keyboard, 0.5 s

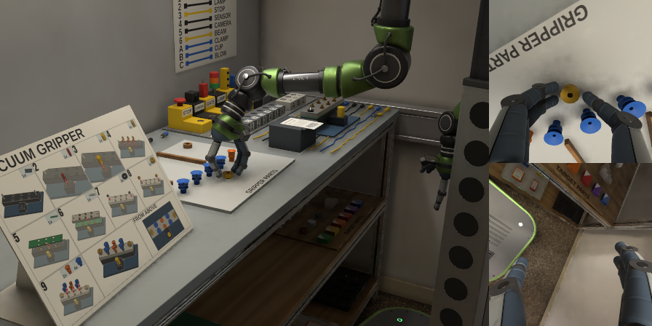R 610 719 1706, -14 87 48, -4 -49 87, 126, tips 0 -75 146, 12 74 147, -12 74 147. L -41 548 1407, 0 100 0, -84 0 -54, 35, tips 0 27 145, 12 -26 147, -12 -25 147. Base. Camera 1440, 0 35 94, 100 -1 0

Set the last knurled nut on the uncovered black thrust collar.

L> f1 x9 thumb 0 -4 0 index 0 5 0 middle 0 5 0
